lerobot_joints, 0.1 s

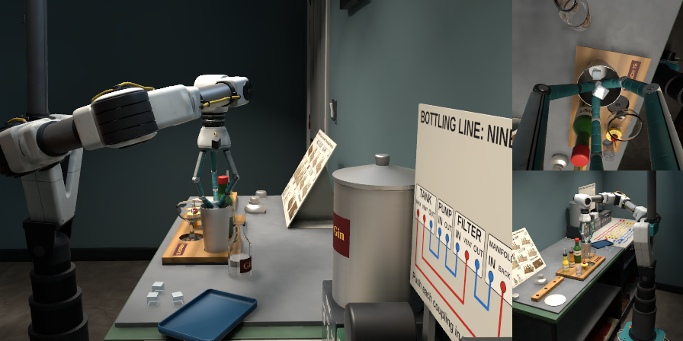R joints 111 37 -92 101 -76 95 84, 486 -82 158, 0 0 -100, -94 35 0, 15, tips 0 -11 197, 15 6 199, -15 5 199. Torso joints 289. Base. Camera 615 -1276 481, -2 98 -19, 100 2 -2
{"j1.pos": 111.0, "j2.pos": 37.4, "j3.pos": -92.5, "j4.pos": 101.1, "j5.pos": -76.3, "j6.pos": 94.9, "j7.pos": 84.2, "grip.pos": 9, "thumb_x.pos": 0.0, "thumb_y.pos": -10.8, "thumb_z.pos": 197.4, "index_x.pos": 14.8, "index_y.pos": 6.2, "index_z.pos": 198.6, "middle_x.pos": -14.7, "middle_y.pos": 4.7, "middle_z.pos": 198.9, "t1.pos": 288.7, "forward.pos": 0.0, "left.pos": 0.0, "turn_left.pos": 0.0}

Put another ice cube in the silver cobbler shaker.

{"j1.pos": 111.0, "j2.pos": 37.5, "j3.pos": -92.5, "j4.pos": 101.2, "j5.pos": -76.3, "j6.pos": 94.9, "j7.pos": 84.2, "grip.pos": 1, "thumb_x.pos": 0.0, "thumb_y.pos": -10.8, "thumb_z.pos": 197.4, "index_x.pos": 13.8, "index_y.pos": 5.7, "index_z.pos": 198.1, "middle_x.pos": -13.7, "middle_y.pos": 4.7, "middle_z.pos": 198.4, "t1.pos": 288.7, "forward.pos": -0.1, "left.pos": -0.1, "turn_left.pos": 0.0}
